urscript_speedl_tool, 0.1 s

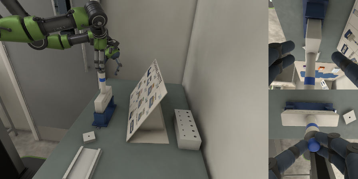R -152 254 687, -4 100 -6, -2 -6 -100, 9, tips 0 -15 146, 12 11 147, -12 11 147. L -134 328 811, -8 82 -57, 99 -1 -15, 55, tips 0 37 145, 12 -36 147, -12 -36 147. Base. Camera 533, 1 47 88, 100 -2 0

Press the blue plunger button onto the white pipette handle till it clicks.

speedl(in_tool([0.001, -0.001, 0.020, 0.00, 0.00, 0.00]), a=5) # right
rq_move(255) # right
set_thumb([0.000, 0.061, -0.036]) # right
set_index([0.000, -0.042, -0.026]) # right
set_middle([0.000, -0.053, -0.031]) # right
speedl(in_tool([0.000, 0.000, 0.000, 0.00, 0.00, 0.00]), a=5) # left
rq_move(143) # left
set_thumb([0.000, 0.000, 0.000]) # left
set_index([0.000, 0.000, 0.000]) # left
set_middle([0.000, 0.000, 0.000]) # left
set_base([0.000, 0.000, 0.00])
